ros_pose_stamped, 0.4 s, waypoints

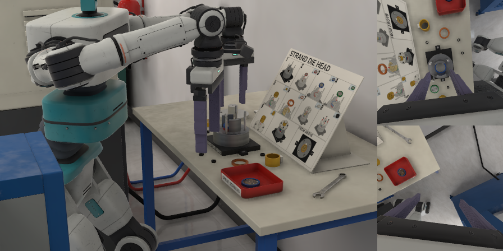R 480 -345 225, 0 0 -100, 0 -100 0, 128. L 436 199 145, 0 0 -100, -82 -57 0, 62. Base. Camera 762 -1642 706, -23 92 -32, 97 24 -2
right_pose: {position: {x: 0.4796, y: -0.3451, z: 0.2253}, orientation: {x: -1.000, y: 0.000, z: 0.000, w: 0.000}}
right_gripper: {position: 0.1280}
left_pose: {position: {x: 0.4361, y: 0.1987, z: 0.1454}, orientation: {x: 0.887, y: -0.462, z: 0.000, w: 0.000}}
left_gripper: {position: 0.0615}
base: {forward: 0.0000, left: 0.0000, turn_left: 0.000}

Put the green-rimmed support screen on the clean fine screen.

right_pose: {position: {x: 0.4794, y: -0.3449, z: 0.2250}, orientation: {x: -1.000, y: 0.000, z: 0.000, w: 0.000}}
left_pose: {position: {x: 0.4166, y: 0.2812, z: 0.1500}, orientation: {x: 0.887, y: -0.462, z: 0.000, w: 0.001}}
base: {forward: 0.0001, left: 0.0000, turn_left: 0.000}
